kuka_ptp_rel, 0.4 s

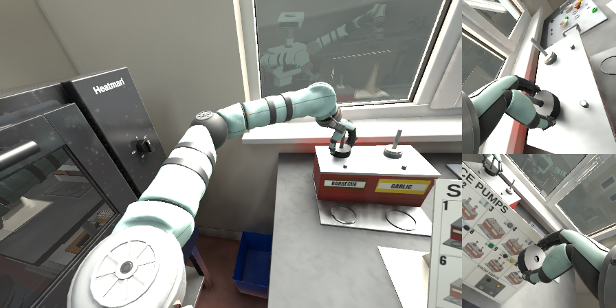R joints 115 71 -82 75 133 -77 18, 633 -239 296, 0 1 -100, 83 56 0, 47, tips 13 9 105, 19 69 105, 6 69 106. L joints 93 68 -73 76 106 -65 33, 677 283 153, -1 0 -100, -96 27 1, 47, tips 13 -10 105, 20 -70 105, 5 -69 105. Torso joints 181. Base. Head 54 26. Camera 160 75 498, 43 72 -54, 79 -59 -17

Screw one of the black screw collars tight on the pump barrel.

R: PTP_REL {A1 0.09, A2 0.32, A3 0.01, A4 0.47, A5 -0.06, A6 0.04, A7 0.18}
R: GRIP(32.1)
L: PTP_REL {A1 -2.94, A2 -11.42, A3 13.60, A4 -27.25, A5 29.82, A6 -24.65, A7 -53.22}
L: GRIP(30.9)
L: SET_thumb({thumb_x -2.1, thumb_y 0.7, thumb_z -0.1})
